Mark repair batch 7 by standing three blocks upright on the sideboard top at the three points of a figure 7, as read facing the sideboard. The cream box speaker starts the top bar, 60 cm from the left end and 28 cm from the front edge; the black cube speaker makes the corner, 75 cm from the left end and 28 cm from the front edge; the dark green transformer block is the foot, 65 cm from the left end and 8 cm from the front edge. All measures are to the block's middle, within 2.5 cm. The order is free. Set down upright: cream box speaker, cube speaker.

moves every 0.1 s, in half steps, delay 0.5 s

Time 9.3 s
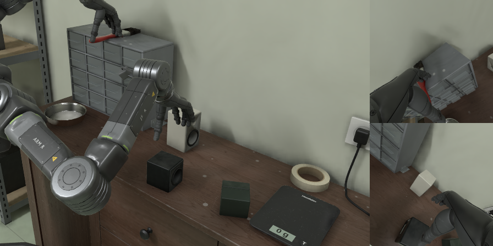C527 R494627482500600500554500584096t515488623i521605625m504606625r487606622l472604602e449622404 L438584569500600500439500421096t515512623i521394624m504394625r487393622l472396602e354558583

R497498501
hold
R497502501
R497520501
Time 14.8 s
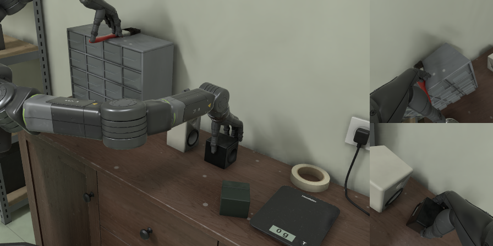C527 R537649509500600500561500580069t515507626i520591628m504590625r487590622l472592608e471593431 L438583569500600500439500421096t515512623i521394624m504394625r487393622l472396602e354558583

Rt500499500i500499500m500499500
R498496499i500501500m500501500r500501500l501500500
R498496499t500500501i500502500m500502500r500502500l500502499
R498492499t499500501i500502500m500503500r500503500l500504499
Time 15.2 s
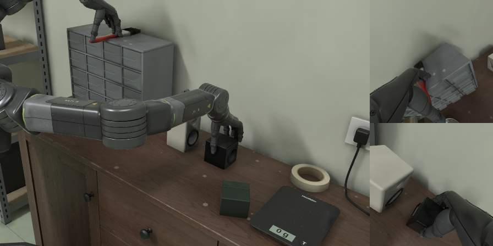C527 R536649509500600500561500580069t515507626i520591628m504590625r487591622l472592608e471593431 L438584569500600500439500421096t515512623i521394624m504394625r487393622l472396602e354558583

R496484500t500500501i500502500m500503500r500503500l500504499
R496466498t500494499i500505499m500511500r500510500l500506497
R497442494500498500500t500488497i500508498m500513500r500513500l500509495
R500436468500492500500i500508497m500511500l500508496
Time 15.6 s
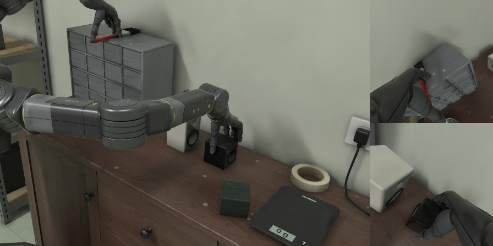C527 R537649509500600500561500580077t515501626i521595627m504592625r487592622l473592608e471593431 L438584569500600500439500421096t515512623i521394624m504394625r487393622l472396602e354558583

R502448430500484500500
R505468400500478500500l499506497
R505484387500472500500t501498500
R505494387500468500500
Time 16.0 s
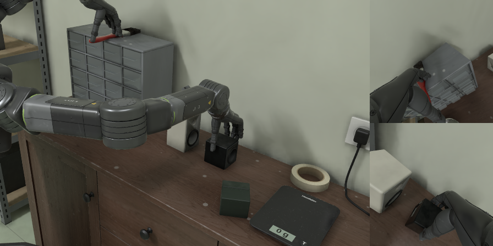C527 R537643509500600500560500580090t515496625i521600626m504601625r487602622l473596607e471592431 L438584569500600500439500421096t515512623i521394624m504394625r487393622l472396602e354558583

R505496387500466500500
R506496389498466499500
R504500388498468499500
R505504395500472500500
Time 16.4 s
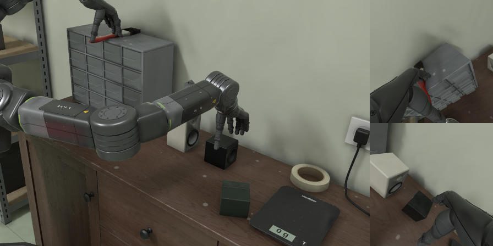C527 R538635487500600500545500589096t515488623i520601626m504606625r487606622l472604602e467597422 L438584569500600500439500421096t515512623i521394624m504394625r487393622l472396602e354558583

R504510406499478502500
R501514432497486501500
R500518459498492499500
R498514483498496499500
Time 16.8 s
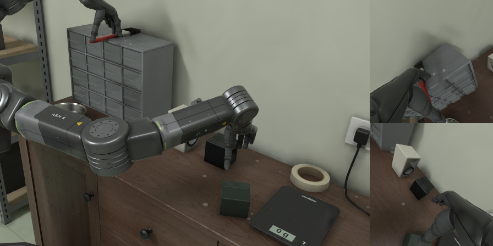C527 R540636464500600501523499597096t515488623i520601626m504606625r487606622l472605602e465601418 L438584569500600500439500421096t515512623i521394624m504394625r487393622l472396602e354558583

hold
hold
hold
hold
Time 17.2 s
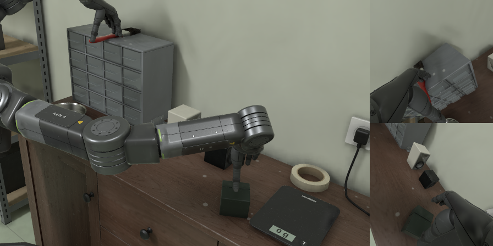C527 R541640452500600501514499599096t515488623i520601626m504606625r487606622l472605602e465600419 L438584569500600500439500421096t515512623i521394624m504394625r487393622l472396602e354558583

R496518500
R495540502
R496554500
R496550500
R496538500
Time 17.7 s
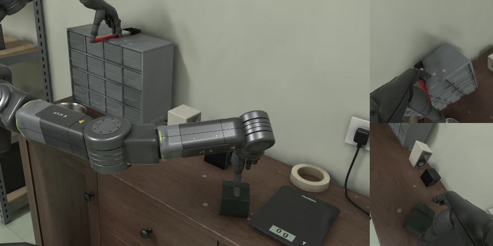C527 R541640451500600500513500599096t515488623i520601626m504606625r487606622l472605602e466600420 L438584569500600500439500421096t515512623i521394624m504394625r487393622l472396602e354558583

R496524500
R496512498i501504499
Ri501505498
Ri501505498
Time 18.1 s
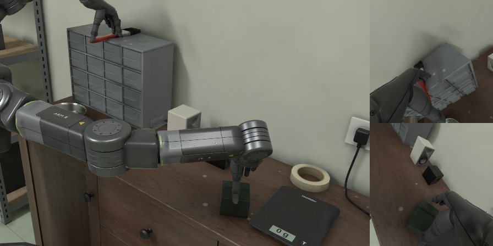C527 R541649452500600500513500599096t515488623i520601626m504606625r487606622l472605602e465602419 L438584569500600500439500421096t515512623i521394624m504394625r487393622l472396602e354558583

Ri500503499
hold
Ri500502499
R493494501
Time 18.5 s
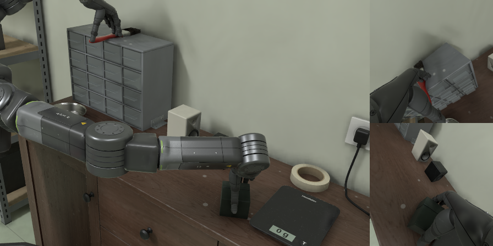C527 R541654452500600500514500599096t516488623i521603625m504606625r487606622l472605602e465602419 L438584569500600500439500421096t515512623i521394624m504394625r487393622l472396602e354558583

hold
hold
hold
Rt499506502i500494502m500498500r501498500l500498501
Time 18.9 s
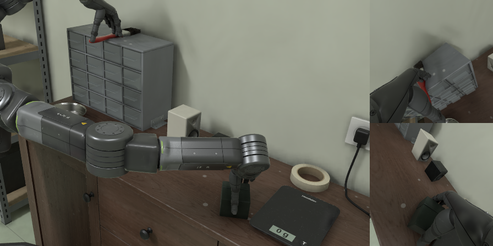C527 R541654451500600500514500599096t516488623i521606624m504606625r487606622l472605602e465602419 L438584569500600500439500421096t515512623i521394624m504394625r487393622l472396602e354558583

Rt499508502i500490502m500495500r501495500l500496502
Rl500497502
Ri500495500m500495500r500495500
Rt500503500i500497500m500495500r500495500
Ri500496500m500495500r500495500l500497501
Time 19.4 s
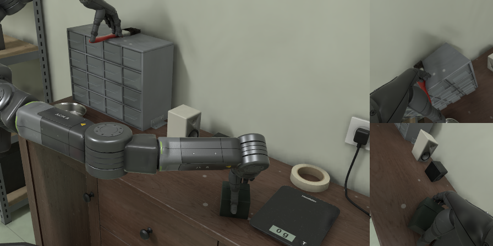C527 R541654452500600500514500599096t516489623i521605624m504606625r487606622l472604602e465602419 L438584569500600500439500421096t515512623i521394624m504394625r487393622l472396602e354558583

Rt500503500i500496500m500495500r500495500l500497502
Ri500499500m500495500r500495500l500498501
Rt500503500i500502500m500495500r500495500l500501500
Rt500498500m500495500r500495500l500499500
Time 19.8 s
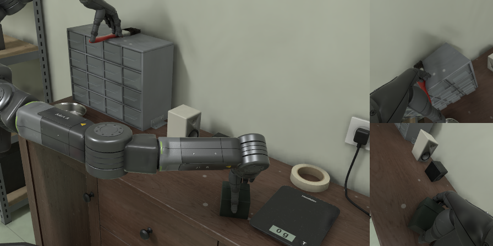C527 R541654452500600500514500599087t515496625i521596626m504601625r488600622l472601604e465602419 L438584569500600500439500421096t515512623i521394624m504394625r487393622l472396602e354558583

Rt500498500i500501500m501500500r499500500l500498501
Rt500516501i500491501m500497500r500498500l500493503
Rt502538498i499481500m500493499r500497500l500494502
Rt503552492i499473499m500486499r500493500
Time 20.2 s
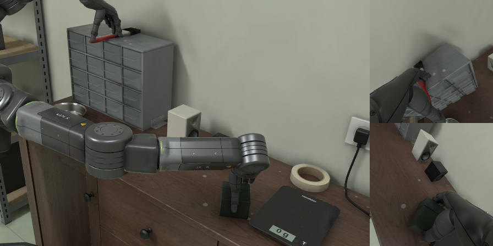C527 R541654452500600500514500599080t515499625i521594626m504594625r488593622l472599605e465602419 L438584569500600500439500421096t515512623i521394624m504394625r487393622l472396602e354558583

R495496502t502548492m500485499r500491500l500497501
R495488502t501548491i500472498m500484498
R493478501t500548491
R477464513500504500500t499548491r501492500l501499500
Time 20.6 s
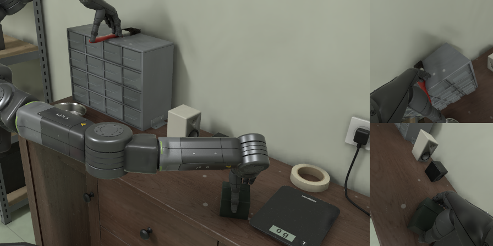C527 R541654451500600500514500599076t516501625i521592626m504593625r487593622l472592608e465602419 L438584569500600500439500421096t515512623i521394624m504394625r487393622l472396602e354558583

R456454526500508500500e470536459
R433456538500514500500e456552448
R417466548500520500500t498549490l502500500e448558449
R407478554500526500500e447560455
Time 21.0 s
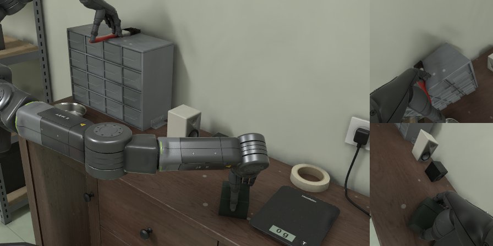C527 R541653452500600500513500599074t518502625i521592626m504592625r487591622l472590609e465603418 L438584569500600500439500421096t515512623i521394624m504394625r487393622l472396602e354558583

R405484560503528499500e449546460
R403490561502528501500t498549491i499474498e452538467
R401496560499528502500e461532476
R400498561500528500500e465524481
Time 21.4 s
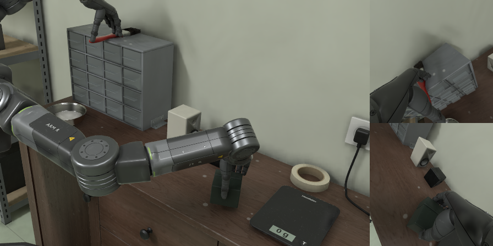C527 R531646457500600500521500598074t518502625i521591626m504591625r487591622l472590609e456613408 L438584569500600500439500421096t515512623i521394624m504394625r487393622l472396602e354559583

R400506561502528501500e470518484
R408514555502522501500e477512487
R421520548502518501500e484508491
R442528534501514503500e489504494
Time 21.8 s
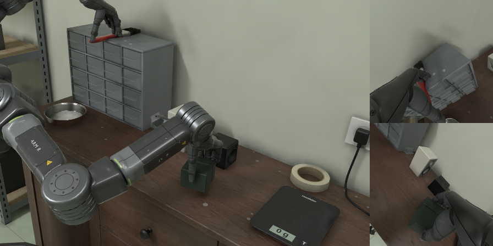C527 R512644469500600500540500591074t516502625i521591626m504592625r487591622l472591609e446622401 L438584569500600500439500421096t515512623i521394624m504394625r487393622l472396602e354558583

R464532519e489504494
R484526507500504500500
R494518503
R497508501
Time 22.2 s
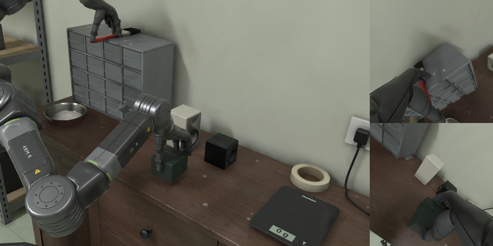C527 R492646481501600500556500583074t515502625i520591626m504592625r487591622l472591608e441625398 L438584569500600500439500421096t515512623i521394624m504394625r487393622l472396602e354558583

hold
Rt498549491i500474498m501485498
hold
R497500501t498542494i500478499m501487499r500493500l501499500
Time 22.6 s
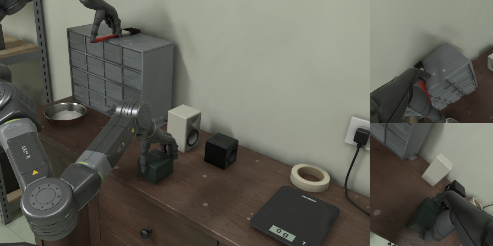C527 R486654485500600500561500579074t515502625i520591626m504592625r487591622l472591608e439625397 L438584569500600500439500421096t515512623i521394624m504394625r487393622l472396602e354558583

R497498501t499518500i500491500m500495500r500497500
Rt501500500i500501500m499500500r500500501l500501500
R499496502t501499500m499501500r500501500 L497498501
Ri499502500m500502500r500502500l500503499
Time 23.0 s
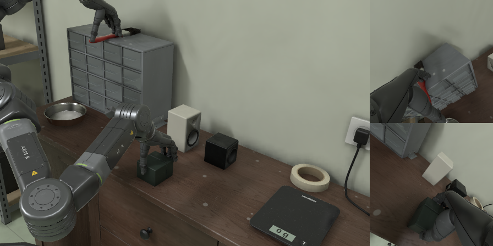C527 R486654485500600500561500579074t514502625i521591626m504592625r487592621l472591608e439626397 L438584569500600500439500421096t515512623i521394624m504394625r487393622l472396602e354558583

R498490499t500500501i499503500m500503500r500503500l500503499
R498480499t500497500i500505500m500505500r500505500l500505498
R497458501t500490498i500507500m500511500r500510500l500511495
R497432501t500490498i501507500m500511500l500510495
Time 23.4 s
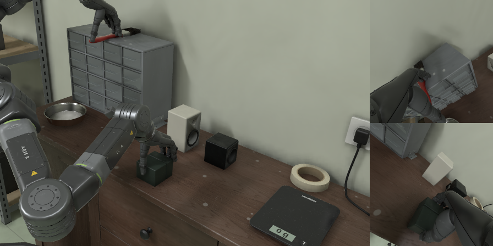C527 R486654485500600500561500579078t515499624i521592626m504592625r487592622l472591609e439626397 L438584569500600500439500421096t515512623i521394624m504394625r487393622l472396602e354558583

R495408497i500507499r500508500
R491394491
R483390481i500503499
R473392469e523480513
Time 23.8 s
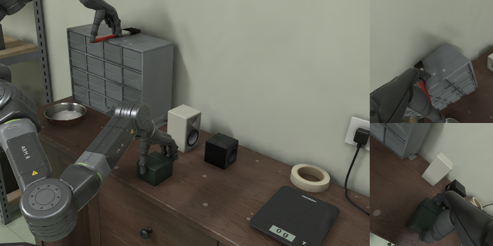C527 R486651485500600500561500579085t515497625i520597626m504597625r487596622l472595607e440625398 L438584569500600500439500421096t515512623i521394624m504394625r487393622l472396602e354558583

R462412456e509494505
R456442448e493510496
R462468454e486518492
R473486467
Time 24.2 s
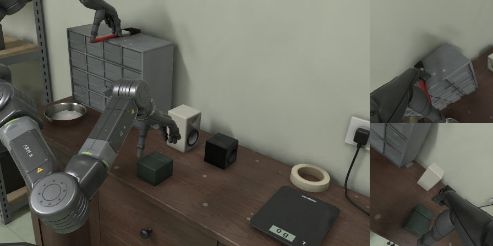C527 R485632483501600500561500579096t515488623i521605624m504606625r487606622l472604603e447622401 L438584569500600500439500421096t515512623i521394624m504394625r487393622l472396602e354558583

R485496482
hold
hold
hold
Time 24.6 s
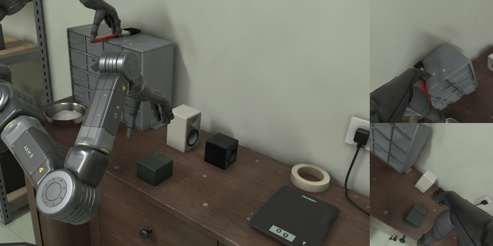C527 R477616473501600500561499579096t515488623i521606624m504606625r487606622l472604602e446622401 L438584569500600500439500421096t515512623i521394624m504394625r487393622l472396602e354558583

hold
hold
R500500500
hold
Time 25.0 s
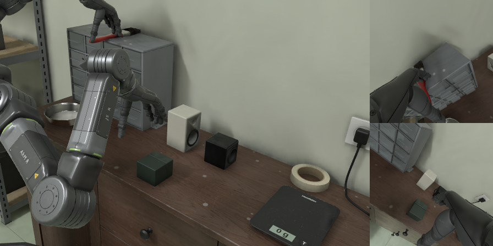C527 R475616471500600500561500579096t515488623i521606624m504606625r487606622l472604602e446624401 L438584569500600500439500421096t515512623i521394624m504394625r487393622l472396602e354558583

hold
hold
hold
hold
hold
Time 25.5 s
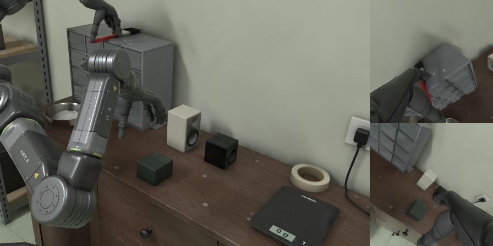C527 R476616471500600500561500579096t515488623i521606624m504606625r487606622l472604602e445624401 L438584569500600500439500421096t515512623i521394624m504394625r487393622l472396602e354558583

hold
hold
hold
hold
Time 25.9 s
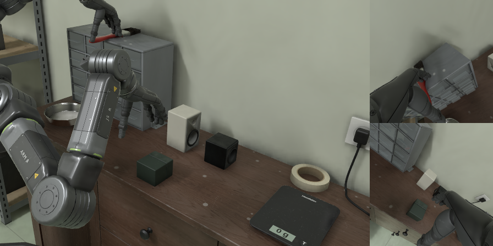C527 R476616471500600500561500579096t515488623i521606624m504606625r487606622l472604602e445624401 L438584569500600500439500421096t515512623i521394624m504394625r487393622l472396602e354558583

hold
hold
hold
hold
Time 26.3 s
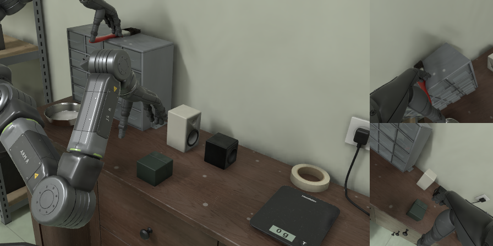C527 R476616471500600500561500579096t515488623i521606624m504606625r487606622l472604602e445624401 L438584569500600500439500421096t515512623i521394624m504394625r487393622l472396602e354558583

done
